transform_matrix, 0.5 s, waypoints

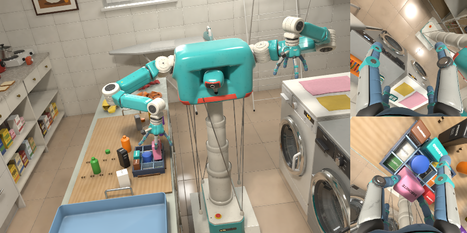R 361 -358 135, 0 -16 -99, -100 0 0, 48, tips 0 -30 123, 81 0 120, 0 32 123, -76 0 122. L 327 323 422, 0 0 -100, 0 -100 0, 126, tips 0 73 123, 73 0 123, 0 -73 123, -73 0 123. Base. Camera 1693 -226 996, -88 -1 -47, 5 99 -12
right matrix: -0.001 -1.000 0.004 0.361 -0.987 0.001 -0.158 -0.358 0.158 -0.004 -0.987 0.135; gripper: 0.048; thumb: 0.000 -0.030 0.123; index: 0.081 0.000 0.120; middle: 0.000 0.032 0.123; ring: -0.076 0.000 0.122
left matrix: 1.000 0.000 -0.001 0.327 0.000 -1.000 0.000 0.323 -0.001 0.000 -1.000 0.422; gripper: 0.126; thumb: 0.000 0.073 0.123; index: 0.073 0.000 0.123; middle: 0.000 -0.073 0.123; ring: -0.073 0.000 0.123
base: 0.000 0.000 0.000

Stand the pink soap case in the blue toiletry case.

right matrix: -0.004 -1.000 0.014 0.363 -0.987 0.001 -0.160 -0.358 0.160 -0.014 -0.987 0.125; gripper: 0.034; thumb: 0.000 -0.015 0.118; index: 0.085 0.000 0.117; middle: 0.000 0.010 0.115
left matrix: 1.000 0.000 -0.001 0.327 0.000 -1.000 0.000 0.323 -0.001 0.000 -1.000 0.423
